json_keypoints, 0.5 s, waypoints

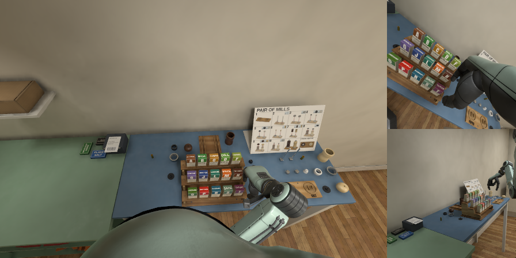R 272 -332 240, 0 0 -100, 96 -29 0, 32, tips 19 21 149, 19 92 150, 8 52 89, -13 48 80. Base. Head -21 50. Camera 102 -27 940, 60 -22 -77, -35 -94 0
{"arm": {"points": [271.7, -332.1, 360.2, 247.1, -324.2, 240.2, 296.7, -339.3, 240.2], "thumb": [19.2, 20.9, 148.9], "index": [19.3, 91.6, 149.8], "middle": [7.7, 52.0, 89.1], "ring": [-13.4, 48.3, 79.6]}, "base": [0.0, 0.0, 0.000], "head": [-0.360, 0.879]}

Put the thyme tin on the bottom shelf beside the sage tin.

{"done": true}
